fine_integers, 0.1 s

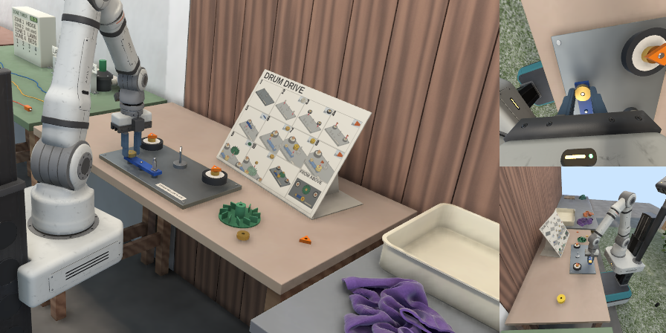R 411 129 38, 0 -1 -100, 97 -23 0, 28. Camera -731 -1004 706, 78 49 -39, 56 -82 11
41104,12946,3825,24595,19480,-57,2780

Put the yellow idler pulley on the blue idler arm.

41110,12957,3807,24907,19085,-55,4379
